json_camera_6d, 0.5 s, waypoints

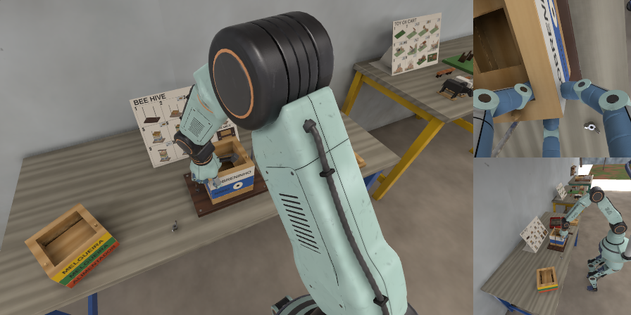R -85 77 777, 8 51 85, -34 82 -46, 23, tips 0 -22 147, 16 8 146, -16 8 145. Base. Camera 1521, 0 -68 -74
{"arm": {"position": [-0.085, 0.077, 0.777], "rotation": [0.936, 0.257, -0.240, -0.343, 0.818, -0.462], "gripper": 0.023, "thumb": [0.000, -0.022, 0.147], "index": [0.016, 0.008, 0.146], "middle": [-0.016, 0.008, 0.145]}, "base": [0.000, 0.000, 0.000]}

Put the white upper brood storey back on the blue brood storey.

{"arm": {"position": [-0.085, 0.077, 0.780], "rotation": [0.936, 0.258, -0.240, -0.343, 0.823, -0.453], "gripper": 0.051, "thumb": [0.000, -0.034, 0.146], "index": [0.029, 0.016, 0.146], "middle": [-0.029, 0.016, 0.146]}, "base": [0.000, 0.000, 0.000]}
